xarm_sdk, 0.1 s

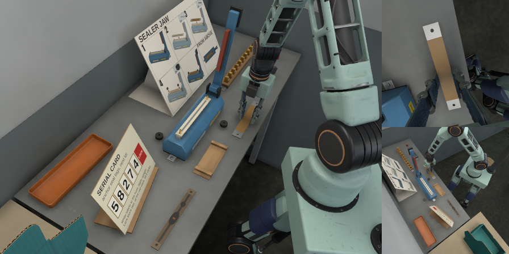R 151 -399 22, -1 0 -100, -91 42 0, 31. Base. Camera 359 462 841, -1 -69 -72, -99 -7 8
arm.set_servo_cartesian([151.4, -398.9, 22.2, 179.7, -0.3, -114.9])
arm.set_gripper_position(189)
base.move(0.0, 0.0, 0.0)

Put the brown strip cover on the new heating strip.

arm.set_servo_cartesian([151.4, -398.9, 26.7, 179.7, -0.2, -114.9])
arm.set_gripper_position(130)
base.move(-0.1, 0.3, 0.0)
